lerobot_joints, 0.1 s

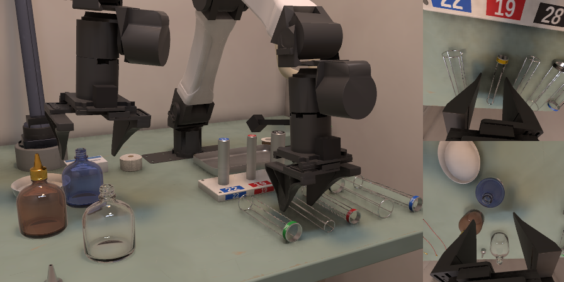R joints 53 43 52 90 91 52, 276 40 98, -4 -7 -100, -3 100 -7, 75. L joints -1 29 91 55 92 -6, 430 319 20, 9 3 -100, 8 100 4, 46. Camera 954 -94 290, -86 44 -26, 45 89 0
{"right_j1.pos": 52.9, "right_j2.pos": 42.7, "right_j3.pos": 51.8, "right_j4.pos": 90.0, "right_j5.pos": 90.7, "right_j6.pos": 51.5, "right_grip.pos": 100, "left_j1.pos": -1.5, "left_j2.pos": 29.1, "left_j3.pos": 90.5, "left_j4.pos": 55.1, "left_j5.pos": 91.6, "left_j6.pos": -6.1, "left_grip.pos": 61}

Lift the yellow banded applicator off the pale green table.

{"right_j1.pos": 52.9, "right_j2.pos": 42.7, "right_j3.pos": 51.8, "right_j4.pos": 90.0, "right_j5.pos": 90.7, "right_j6.pos": 51.5, "right_grip.pos": 100, "left_j1.pos": -1.5, "left_j2.pos": 29.3, "left_j3.pos": 91.0, "left_j4.pos": 54.5, "left_j5.pos": 91.6, "left_j6.pos": -6.1, "left_grip.pos": 62}
